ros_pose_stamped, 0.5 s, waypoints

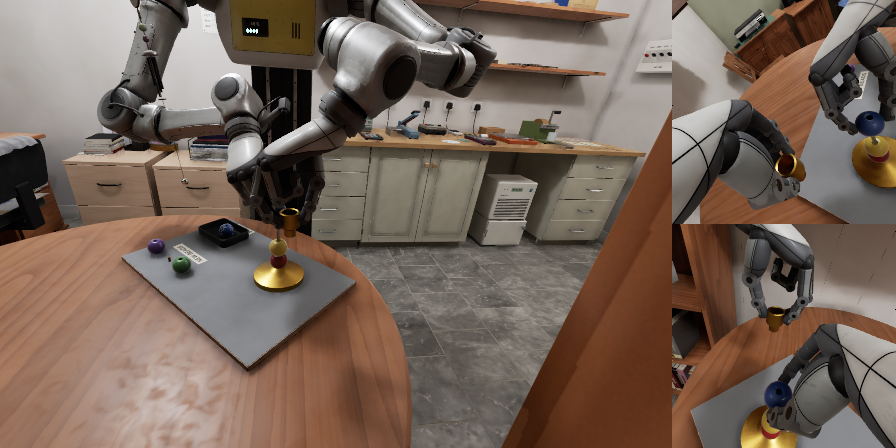R 542 50 166, 6 42 -91, 99 -13 0, 18, tips 14 25 134, 17 70 136, 7 49 68, -11 46 60. L 656 86 206, 0 0 -100, -14 99 0, 22, tips 15 -31 134, 25 -70 135, 7 -68 136, -11 -47 60. Base. Camera 1071 120 392, -90 8 -43, 5 100 6
right_pose: {position: {x: 0.5417, y: 0.0500, z: 0.1660}, orientation: {x: -0.735, y: -0.642, z: -0.164, w: 0.142}}
right_gripper: {position: 0.0181}
right_thumb: {thumb_x: 0.0144, thumb_y: 0.0251, thumb_z: 0.1341}
right_index: {index_x: 0.0169, index_y: 0.0702, index_z: 0.1358}
right_middle: {middle_x: 0.0074, middle_y: 0.0486, middle_z: 0.0677}
right_ring: {ring_x: -0.0108, ring_y: 0.0463, ring_z: 0.0600}
left_pose: {position: {x: 0.6560, y: 0.0858, z: 0.2058}, orientation: {x: 0.071, y: -0.998, z: 0.001, w: 0.001}}
left_gripper: {position: 0.0218}
left_thumb: {thumb_x: 0.0154, thumb_y: -0.0312, thumb_z: 0.1340}
left_index: {index_x: 0.0252, index_y: -0.0705, index_z: 0.1352}
left_middle: {middle_x: 0.0067, middle_y: -0.0679, middle_z: 0.1355}
left_ring: {ring_x: -0.0112, ring_y: -0.0466, ring_z: 0.0597}
base: {forward: 0.0000, left: 0.0000, turn_left: 0.000}

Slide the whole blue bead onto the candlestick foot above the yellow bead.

right_pose: {position: {x: 0.5416, y: 0.0495, z: 0.1553}, orientation: {x: -0.735, y: -0.642, z: -0.164, w: 0.142}}
right_gripper: {position: 0.0033}
right_thumb: {thumb_x: 0.0153, thumb_y: 0.0387, thumb_z: 0.1319}
right_index: {index_x: 0.0186, index_y: 0.0568, index_z: 0.1322}
right_middle: {middle_x: 0.0074, middle_y: 0.0481, middle_z: 0.0681}
right_ring: {ring_x: -0.0108, ring_y: 0.0461, ring_z: 0.0603}
left_pose: {position: {x: 0.6558, y: 0.0855, z: 0.2062}, orientation: {x: 0.071, y: -0.998, z: 0.000, w: 0.001}}
left_gripper: {position: 0.0066}
left_thumb: {thumb_x: 0.0134, thumb_y: -0.0412, thumb_z: 0.1315}
left_index: {index_x: 0.0245, index_y: -0.0647, index_z: 0.1331}
left_middle: {middle_x: 0.0067, middle_y: -0.0647, middle_z: 0.1344}
left_ring: {ring_x: -0.0112, ring_y: -0.0466, ring_z: 0.0596}
base: {forward: 0.0000, left: 0.0001, turn_left: 0.000}
